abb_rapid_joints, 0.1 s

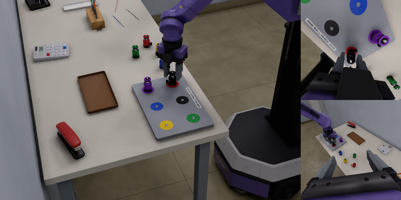R joints 125 76 70 127 87 47 -18, 510 -160 310, 58 59 -55, 79 -59 19, 94. L joints 125 -4 9 79 7 -54 71, 580 168 58, 0 0 -100, 69 -72 0, 38. Torso joints 769. Camera 982 1301 946, -20 -74 -64, -95 30 -5
T_ROB_R: MoveAbsJ [125.1,76.2,69.9,127.2,86.5,46.8,-18.4], vmax, fine, tool0;
T_ROB_R: g_MoveTo 94.0;
T_ROB_L: MoveAbsJ [125.1,-3.6,9.0,79.0,6.7,-53.9,71.3], vmax, fine, tool0;
T_ROB_L: g_MoveTo 37.9;
Set_torso [768.8];

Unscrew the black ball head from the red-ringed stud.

T_ROB_L: MoveAbsJ [123.8,2.3,15.5,79.1,-4.7,-55.3,41.6], vmax, fine, tool0;
